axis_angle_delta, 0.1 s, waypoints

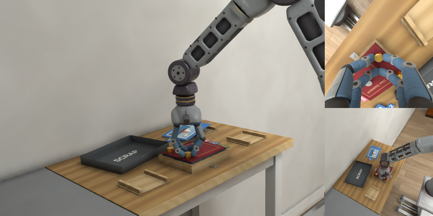R 765 145 58, 0 0 -100, 70 72 0, 15, tips 19 -15 146, 18 15 146, -18 5 143, -18 -5 142. Base. Camera -68 998 492, 72 -65 -24, -68 -73 -6

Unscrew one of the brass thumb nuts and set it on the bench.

position: 0.4 1.6 0.1; rotation: 0.00 0.00 1.00 57.3; gripper: 0.0; thumb: 0.0 1.8 -0.8; index: 0.0 -2.7 -1.3; middle: 0.0 -1.5 -0.8; ring: 0.0 1.5 -0.8
base: 0.0 0.0 0.0
